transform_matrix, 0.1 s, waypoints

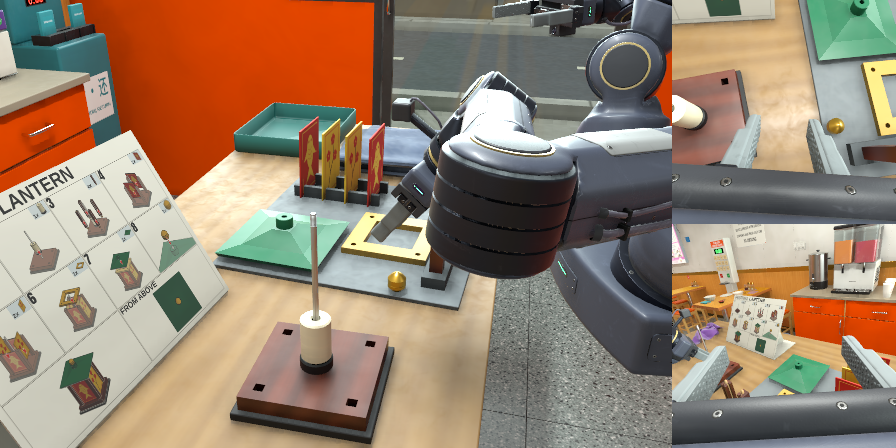R 208 -364 399, 91 42 -7, 42 -91 -2, 110. L 411 41 183, 54 -25 -81, -42 -91 0, 44. Base. Camera 396 840 582, 10 -89 -45, -99 -11 -1
right matrix: 0.073 0.418 0.906 0.208 0.008 -0.908 0.418 -0.364 0.997 -0.024 -0.070 0.399; gripper: 0.110
left matrix: 0.734 -0.416 0.536 0.411 -0.336 -0.909 -0.245 0.041 0.589 0.000 -0.808 0.183; gripper: 0.044
base: 0.000 0.000 0.000

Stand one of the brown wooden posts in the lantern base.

right matrix: 0.073 0.419 0.905 0.208 0.008 -0.908 0.419 -0.364 0.997 -0.024 -0.070 0.399
left matrix: 0.845 -0.362 0.393 0.379 -0.327 -0.932 -0.154 -0.045 0.422 0.001 -0.907 0.216
